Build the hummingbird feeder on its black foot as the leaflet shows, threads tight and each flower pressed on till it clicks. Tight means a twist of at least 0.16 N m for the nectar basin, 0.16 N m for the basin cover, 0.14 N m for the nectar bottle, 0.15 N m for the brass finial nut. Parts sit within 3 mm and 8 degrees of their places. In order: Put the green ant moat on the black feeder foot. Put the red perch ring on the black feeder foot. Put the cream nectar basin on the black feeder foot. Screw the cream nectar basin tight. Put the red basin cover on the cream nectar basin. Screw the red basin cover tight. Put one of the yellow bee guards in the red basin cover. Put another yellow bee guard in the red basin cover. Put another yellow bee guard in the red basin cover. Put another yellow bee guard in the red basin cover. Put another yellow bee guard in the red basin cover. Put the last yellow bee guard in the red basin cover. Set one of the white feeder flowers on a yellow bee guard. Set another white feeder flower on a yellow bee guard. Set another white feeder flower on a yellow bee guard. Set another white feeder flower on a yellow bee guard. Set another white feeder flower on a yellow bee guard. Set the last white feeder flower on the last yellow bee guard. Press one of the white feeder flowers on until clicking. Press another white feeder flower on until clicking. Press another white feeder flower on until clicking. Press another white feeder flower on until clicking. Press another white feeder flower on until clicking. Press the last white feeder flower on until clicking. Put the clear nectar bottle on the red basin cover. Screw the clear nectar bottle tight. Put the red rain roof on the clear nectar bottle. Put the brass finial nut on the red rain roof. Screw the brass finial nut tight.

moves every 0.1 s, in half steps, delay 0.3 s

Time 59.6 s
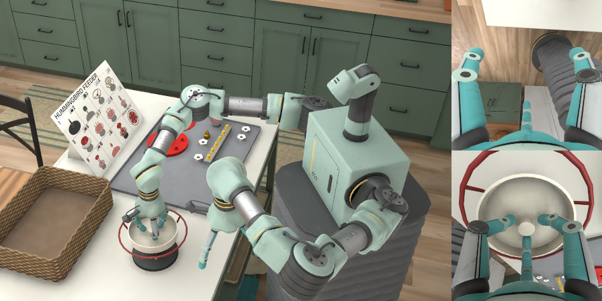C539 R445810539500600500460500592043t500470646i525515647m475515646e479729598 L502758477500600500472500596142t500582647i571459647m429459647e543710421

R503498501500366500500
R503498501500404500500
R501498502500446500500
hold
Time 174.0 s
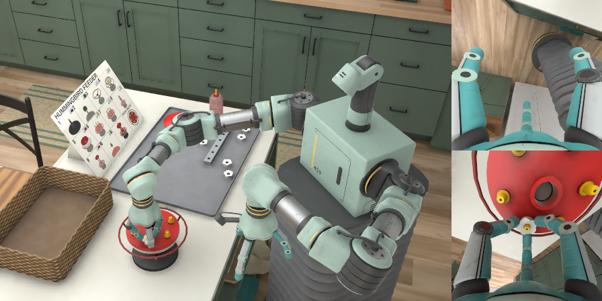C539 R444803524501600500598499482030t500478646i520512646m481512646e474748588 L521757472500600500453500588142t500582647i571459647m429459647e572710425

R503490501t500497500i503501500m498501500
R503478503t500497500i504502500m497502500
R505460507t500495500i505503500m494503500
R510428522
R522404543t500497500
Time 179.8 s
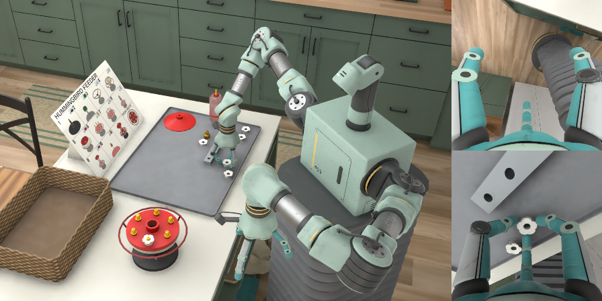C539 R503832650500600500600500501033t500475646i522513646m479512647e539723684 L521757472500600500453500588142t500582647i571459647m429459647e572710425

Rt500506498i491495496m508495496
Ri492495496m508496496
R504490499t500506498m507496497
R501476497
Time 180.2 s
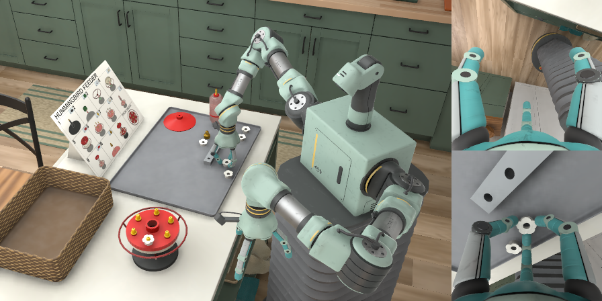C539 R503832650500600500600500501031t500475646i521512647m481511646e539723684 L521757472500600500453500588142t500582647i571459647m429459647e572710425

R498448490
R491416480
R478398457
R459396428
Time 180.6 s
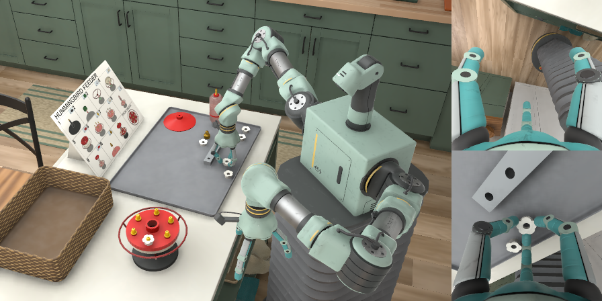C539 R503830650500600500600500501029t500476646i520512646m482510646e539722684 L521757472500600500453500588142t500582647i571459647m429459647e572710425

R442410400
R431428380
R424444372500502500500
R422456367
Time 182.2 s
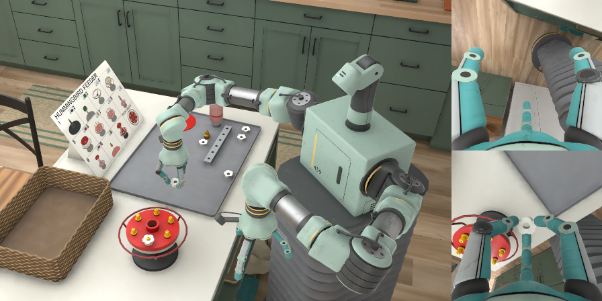C539 R459795578501600500600499499029t500476646i520511646m482510646e487747645 L521758472500600500453500588142t500582647i571459647m429459647e572710425

R424464366
R422468367
R428490377
R441524396
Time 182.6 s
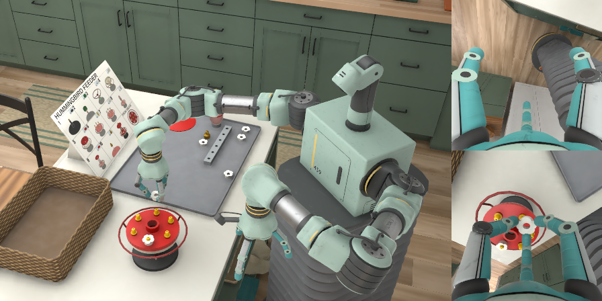C539 R446789556501600500600499498029t500476646i520511646m482510646e476744621 L521757472500600500453500588142t500582647i571459647m429459647e572710425

R459550428
R479558461
R493546486
R499526498
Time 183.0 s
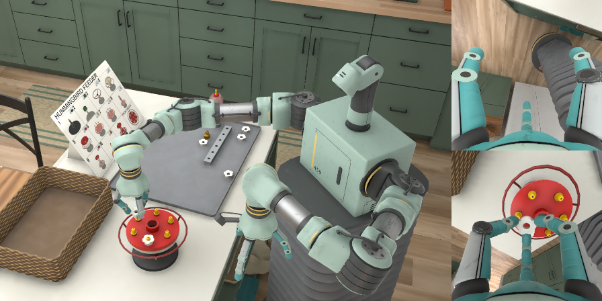C539 R434789536501600500600499498029t500476646i520511646m482510646e472740597 L521758472500600500453500588142t500582647i571459647m429459647e572710425

hold
hold
hold
Rt500507497m506497497
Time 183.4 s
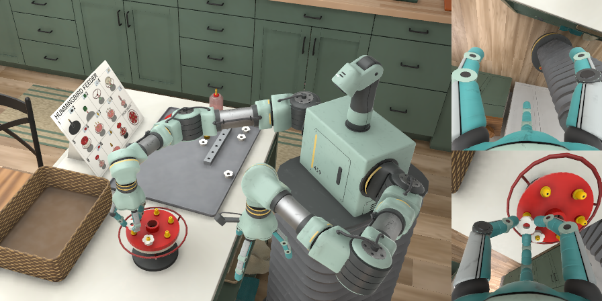C539 R432796532500600500600500498029t500476646i520511646m482510646e473744590 L521757472500600500453500588142t500582647i571459647m429459647e572710425

hold
R503498503
hold
hold
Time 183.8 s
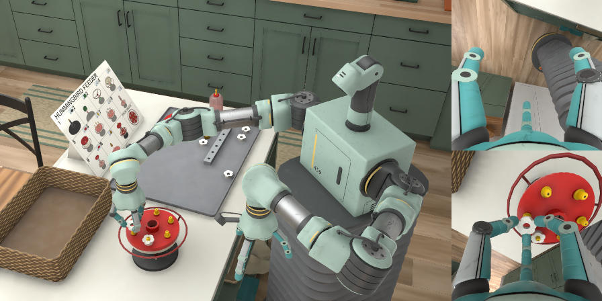C539 R432796532500600500600500498029t500476646i520511646m482510646e473744590 L521757472500600500453500588142t500582647i571459647m429459647e572710425

hold
R504502501503502501500
R504506501503502503500
R506512500
R504516501t500506498m505496498
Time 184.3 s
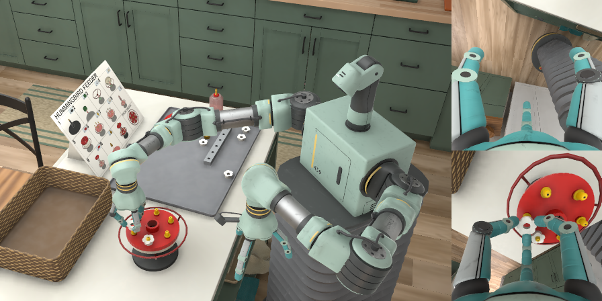C539 R432797533500600500600500498029t500477646i521511646m482511646e473744590 L521757472500600500453500588142t500582647i571459647m429459647e572710425

R503520501
R503522501
R503520501
R503516501
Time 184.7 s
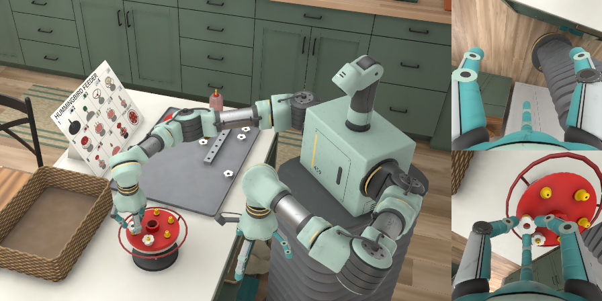C539 R432799532499600501600501497029t500477646i521511646m482511646e473745590 L521757472500600500453500588142t500582647i571459647m429459647e572710425

R503510501
hold
hold
hold
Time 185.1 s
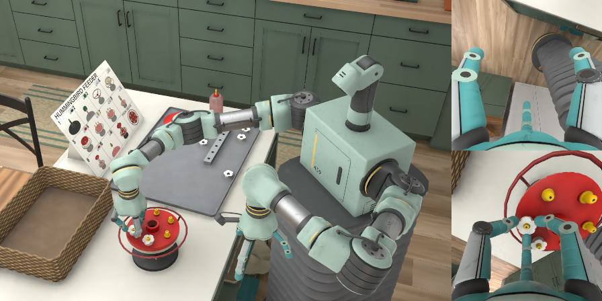C539 R432802533499600501600501497029t500476646i520511646m481510646e473748590 L521757472500600500453500588142t500582647i571459647m429459647e572710425

R503496501t500505498i495496498m504497498
R503494501t500502499i498499499m501499499
Rt500499500i501500500m499500500
R503490501t500498500i502501500m498501500
R503480503t500497500i503501500m497502500
R504462505t500496500i504502500m496502500
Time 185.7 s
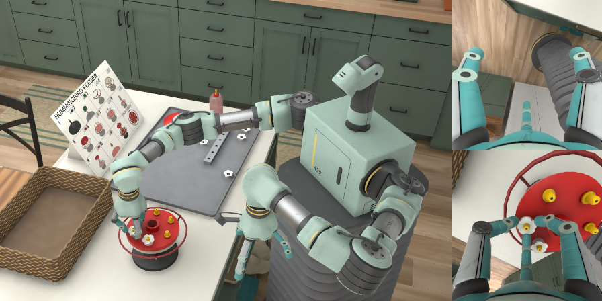C539 R432803532499600501600501497030t500476646i520512646m481510646e474748590 L521757472500600500453500588142t500582647i571459647m429459647e572710425

R509432518t500495500i504502500m495503500
R515408535i503502500m495503500
R525414574500504500500
R535438609500506500500i501501500
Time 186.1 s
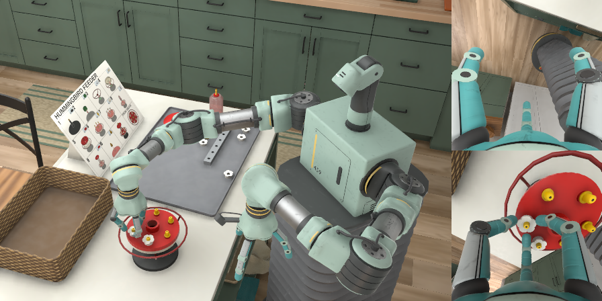C539 R432801533499600501600501497036t500473646i523513646m478512646e473747590 L521758472500600500453500588142t500582647i571459647m429459647e572710425

R544478637499510498500
R547506647499510498500
R548528651499512498500
R549538648501510497500
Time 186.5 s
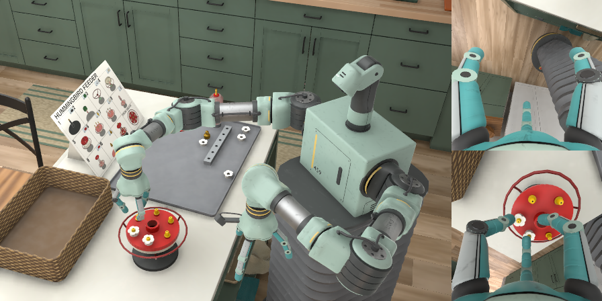C539 R435788542498600501600502495045t500469646i526515646m474515646e473739601 L521758471500600500453500588142t500582647i571459647m429459647e572710425

R549540646501512497500
R549540646499510498500
R549538646500512500500m500501500
R549538646500512500500
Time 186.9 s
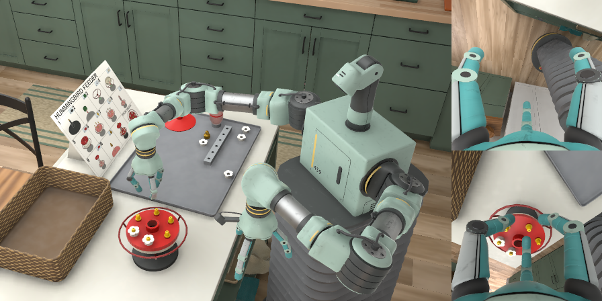C539 R442791566499600501599501489045t500469646i526515646m473515646e478743627 L521757472500600500453500588142t500582647i571459647m429459647e572710425

R549538646500512500500
R547540647499510498500
R549540646499510498500
R549538646500510500500
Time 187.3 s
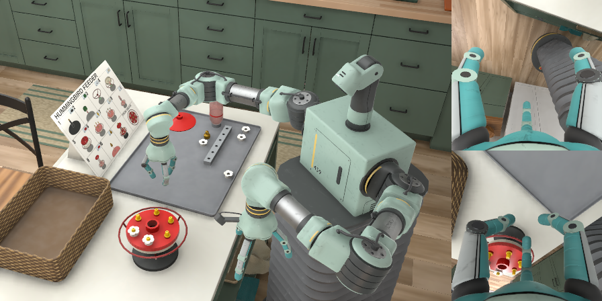C539 R450798590499600501599501483045t500469646i526515646m473515646e489745649 L521757472500600500453500588142t500582647i571459647m429459647e572710425

R549538646500512500500
R549538646500512500500
R547538647500512500500
R547538647500512500500
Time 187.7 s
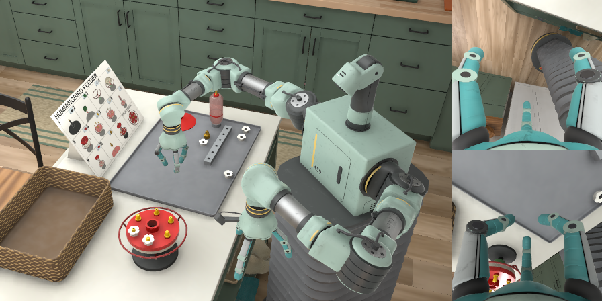C539 R458805615500600500597500477045t500469646i526515646m473516646e505742667 L521757472500600500453500588142t500582647i571459647m429459647e572710425

R547538647500512500500
R549538646500510500500e569462530
R549538646500510500500
R550538644
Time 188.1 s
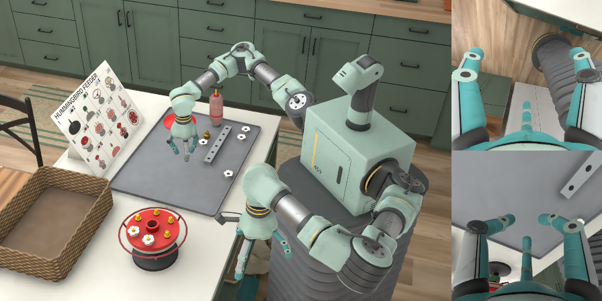C539 R465812639500600500596500470045t500469646i526515646m473516646e521732678 L521757472500600500453500588142t500582647i571459647m429459647e572710425

R550536637500506500500
R548532625
R537528595
R525522563
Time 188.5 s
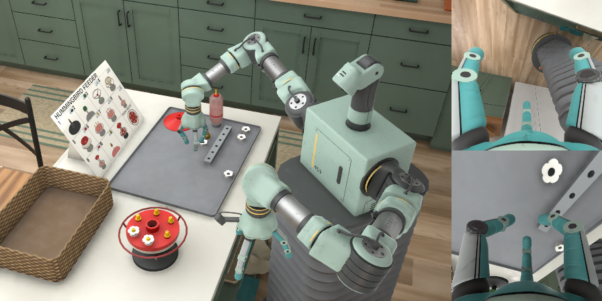C539 R473819663500600500594500465045t500469646i526515646m473516646e532726682 L521757472500600500453500588142t500582647i571459647m429459647e572710425

R513514531
hold
hold
hold
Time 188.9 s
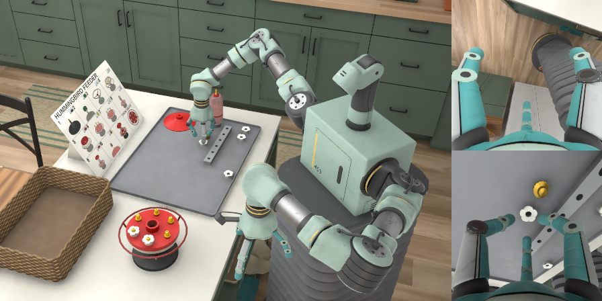C539 R479825680500600499593500464045t500469646i526515646m473516646e536724684 L521757472500600500453500588142t500582647i571459647m429459647e572710425

hold
hold
hold
R501496497
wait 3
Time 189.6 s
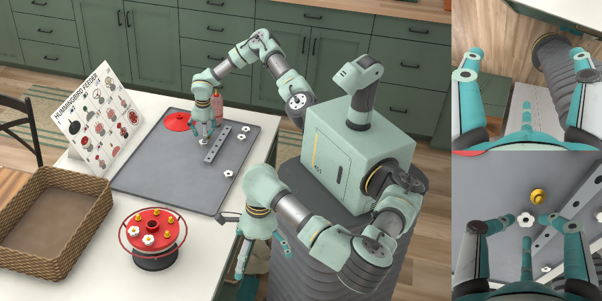C539 R480826682500600500593500464045t500469646i526515646m473516646e536724684 L521757472500600500453500588142t500582647i571459647m429459647e572710425

R504502499
R503510497
R501522497
R499530498
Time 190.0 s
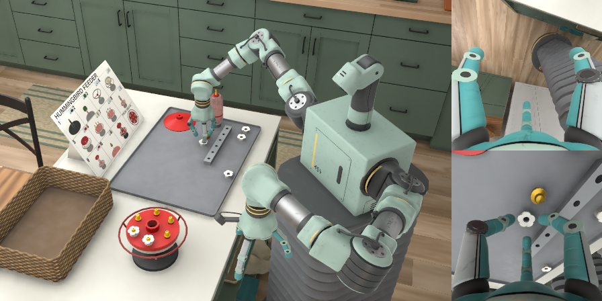C539 R479826682500600500593500464045t500469646i526515646m473516646e536724684 L521757472500600500453500588142t500582647i571459647m429459647e572710425

R499528498
R502522499
hold
R504504499
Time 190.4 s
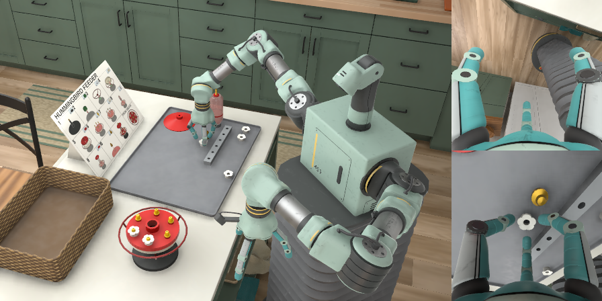C539 R479830681500600500593500464045t500469646i526515646m473516646e535726683 L521757472500600500453500588142t500582647i571459647m429459647e572710425

hold
hold
hold
Rt500503500i497498500m502498500
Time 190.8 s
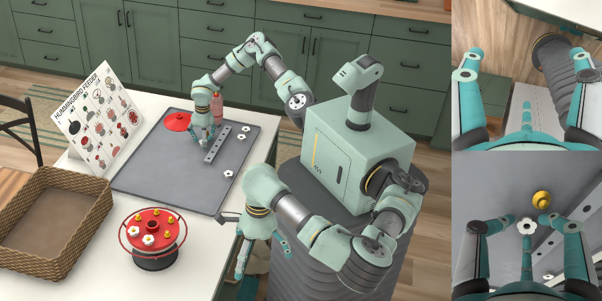C539 R479832681500600500593500464045t500469646i526515646m473516646e533727683 L521757472500600500453500588142t500582647i571459647m429459647e572710425

Rt500504500i496498500m503498500
hold
Rt500504500i496498500m503498500
Rt500504501i496498501m503498501
Rm503498501
Rt500504500i496498500m503498500
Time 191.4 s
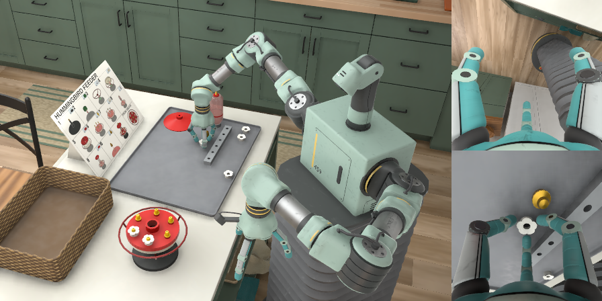C539 R479832681500600500593500464039t500473646i523513646m476514646e533727683 L521757472500600500453500588142t500582647i571459647m429459647e572710425

Rt500501500i499499500m505497500
hold
Rt500504499i496497498m503499499
Rt500508497i491494496m506497497
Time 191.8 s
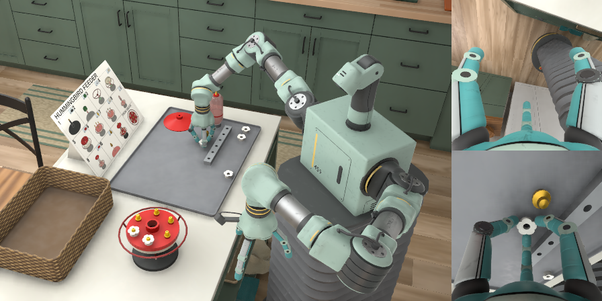C539 R479832681500600500593500464032t500476647i520512647m479512647e533727683 L521757472500600500453500588142t500582647i571459647m429459647e572710425

Rt500507497i492495496m505497497
R502494499t500506498
R500484494
R498470482i493495497
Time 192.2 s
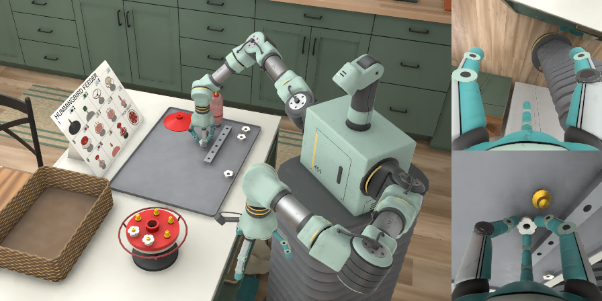C539 R479832681500600500593500464030t500477647i520512647m480512647e533727683 L521757472500600500453500588142t500582647i571459647m429459647e572710425

R490460448501498502500
R482452409501496502500
R478448374500494500500m506497497e481510494
R476448353500492500500i493494497
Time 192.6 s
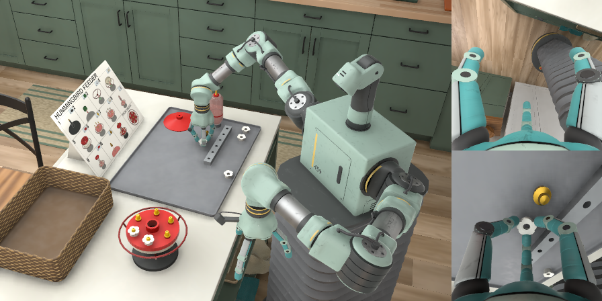C539 R479830680500600500593500464030t500477647i519512647m480511646e533726683 L521757472500600500453500588142t500582647i571459647m429459647e572710425

R478448344500490500500t500507497
R481450341500490500500m506497498
R482450340500490500500i492494497
R483450342500490500500
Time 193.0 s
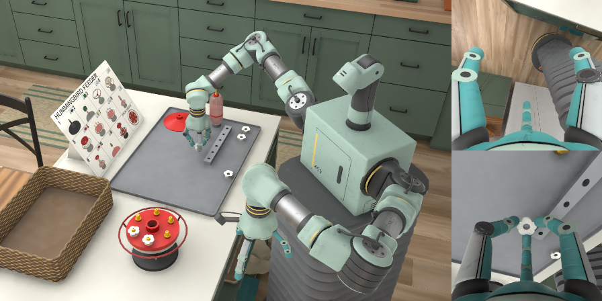C539 R475822660500600500594500467030t500477647i519512647m480511646e532726682 L521757472500600500453500588142t500582647i571459647m429459647e572710425

R483450342500490500500i491494496m506496497
R483450342500490500500
R482450340500490500500m507496497
R482448340500490500500i491493496
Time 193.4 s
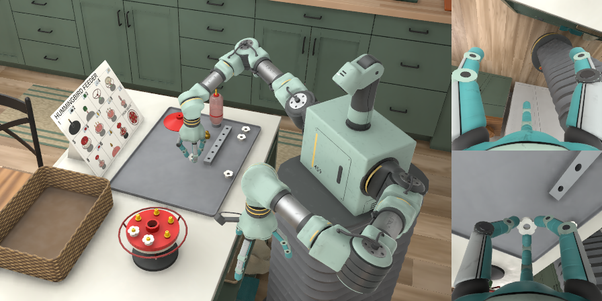C539 R471814634500600500596500473029t500477647i520512647m480512646e523731679 L521758472500600500453500588142t500582647i571459647m429459647e572710425

R482448340500490500500t500507497
R484448340500488500500
R484450340500488500500
R484450340500490500500e398510367
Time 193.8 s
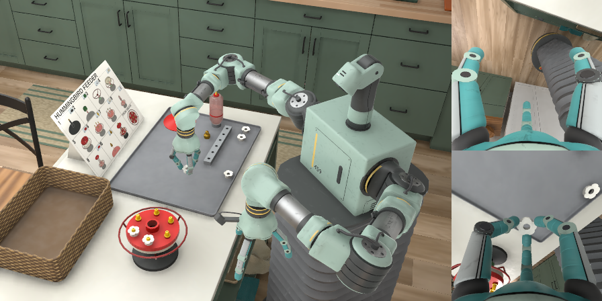C539 R468806608500600501598500478029t500477647i519512647m480511646e508741669 L521757472500600500453500588142t500582647i571459647m429459647e572710425

R482450340500490500500e406498360
R482448340498490501500
R483448342498490501500
R485448342498490501500
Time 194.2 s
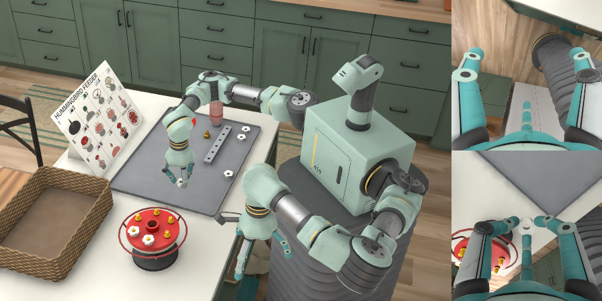C539 R464799582500600501599500484029t500477646i519512647m480511646e490747650 L521758472500600500453500588142t500582647i571459647m429459647e572710425

R485452342500490500500
R483460342500488500500
R486494361
R488528385499492503500
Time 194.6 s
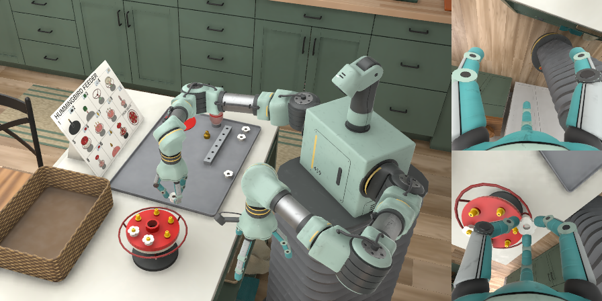C539 R461791556500600500599500490029t500477646i519512647m480511646e478744626 L521757472500600500453500588142t500582647i571459647m429459647e572710425

R495550427
R499550462
R500532489498500501500
R502516499
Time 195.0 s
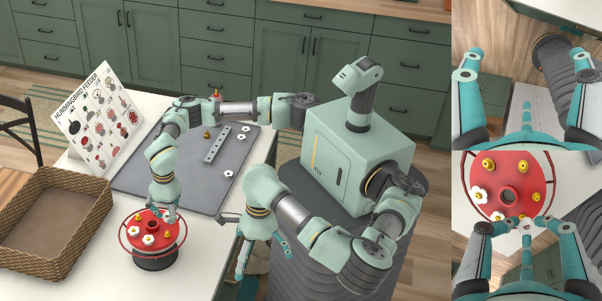C539 R458791533500600501600500495029t500477646i519512647m480511646e473742603 L521758471500600500453500588142t500582647i571459647m429459647e572710425

hold
hold
hold
hold
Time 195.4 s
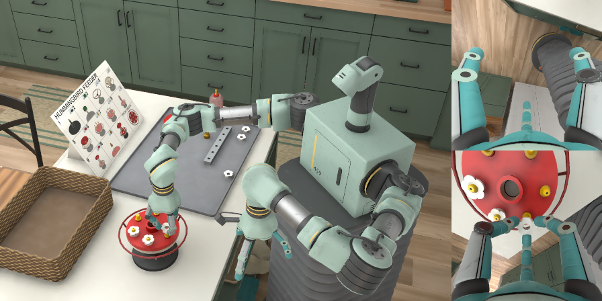C539 R458796530500600500600500496029t500477646i519512647m480511646e473746598 L521757472500600500453500588142t500582647i571459647m429459647e572710425

R503498501
R503498503
hold
R501498504
Rm506496498
hold
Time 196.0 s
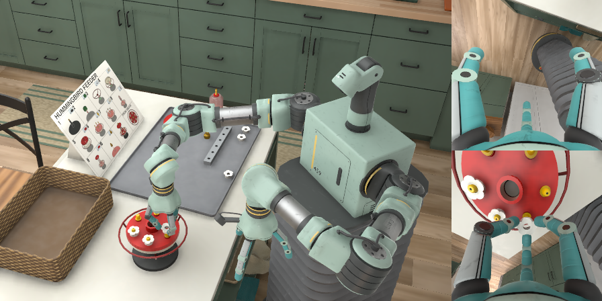C539 R458796530500600500600500496029t500477646i519512647m480511646e473746599 L521757472500600500453500588142t500582647i571459647m429459647e572710425

hold
R502502499503500501500
R502508499504500501500
R502514499
R503518501504500501500
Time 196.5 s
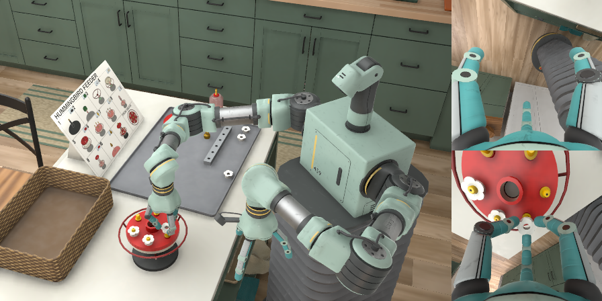C539 R458796530500600500600500496029t500477646i519512647m480511646e473746599 L521757472500600500453500588142t500582647i571459647m429459647e572710425

R503520501
R503522501
R503520501
R503518501
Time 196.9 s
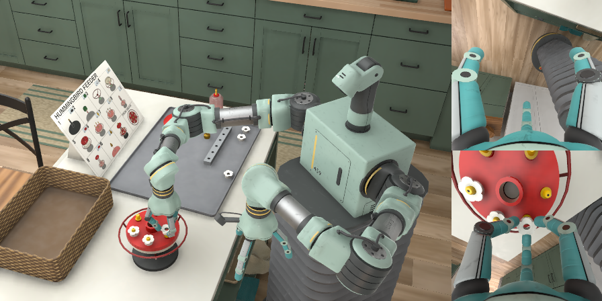C539 R458799530500600502600500496029t500477646i519512647m480511646e473747598 L521758472500600500453500588142t500582647i571459647m429459647e572710425

hold
hold
hold
hold
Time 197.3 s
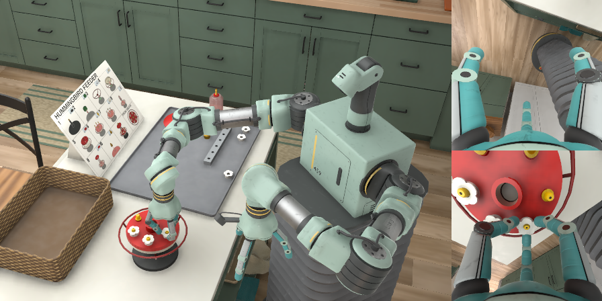C539 R458802530500600503600500496029t500477646i519512647m480511646e473749597 L521757472500600500453500588142t500582647i571459647m429459647e572710425

Rt500504499i495496498m503498499
R503496501t500499500i499500500m501500500
R503494501t500498500i501501500m499501500
R503490501t500497500i503501500m497502500
R503480501t500497500i503502500m496502500
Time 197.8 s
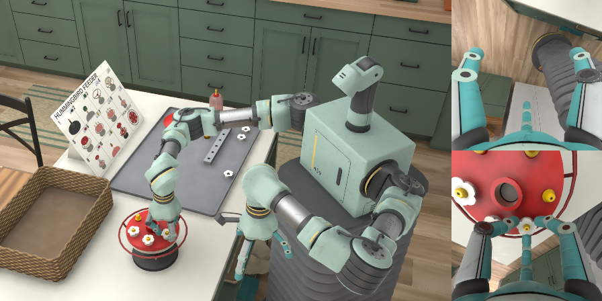C539 R458803530500600503600500496030t500477647i520512647m480511646e473749597 L521757472500600500453500588142t500582647i571459647m429459647e572710425

R503466501t500494500i506503500m494503500
R502456499
R502452499m497502500
R503466501
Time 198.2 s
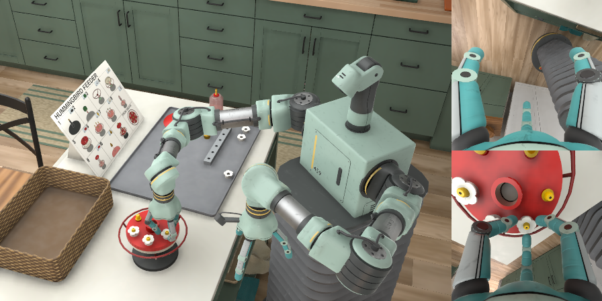C539 R458802530500600503600500496037t500473647i522513647m477513646e473749597 L521758472500600500453500588142t500582647i571459647m429459647e572710425

hold
R503492501
hold
hold
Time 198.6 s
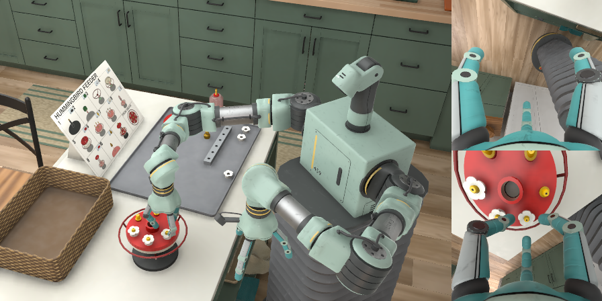C539 R458795530500600503600501496046t500469647i527516647m473515647e473744597 L521757472500600500453500588142t500582647i571459647m429459647e572710425

hold
B501502495
B505506482
B511513464
B516518448
B518521439
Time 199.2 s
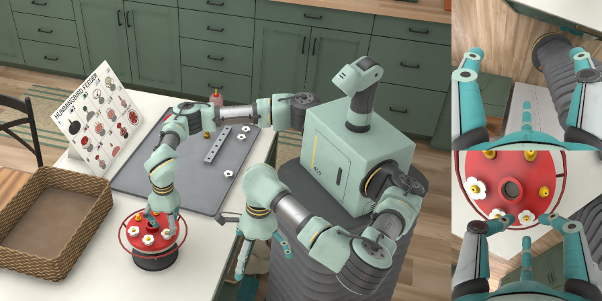C539 R458795530500600503600500495046t500469647i527516647m473515647e473744597 L521757472500600500453500588142t500582647i571459647m429459647e572710425

B519521438
B517519445
B512514459
B506508478
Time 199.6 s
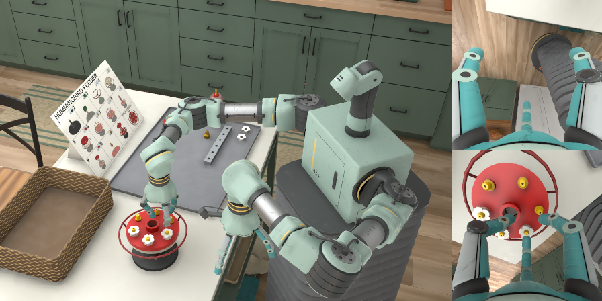C539 R454795541500600503598500482046t500469647i527516647m473515647e478744605 L508758474500600500465500594142t500582647i571459647m429459647e553710421

hold
hold
hold
hold
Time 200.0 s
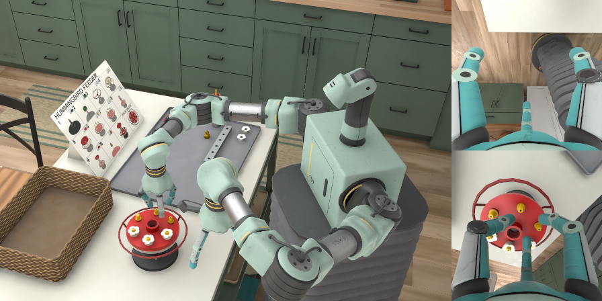C539 R451795550501600503596500470046t500469647i527516647m473515647e483744612 L497758477500600500477500597142t500582647i571459647m429459647e535710420

hold
hold
hold
hold
